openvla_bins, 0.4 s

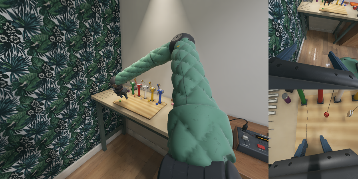R -91 70 987, 24 62 75, 89 16 -42, 44. L -619 123 440, 42 38 83, 77 33 -54, 110. Camera 476, 1 -93 -37

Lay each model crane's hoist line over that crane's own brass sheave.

97 130 129 97 114 140 103 128 128 128 128 128 128 255
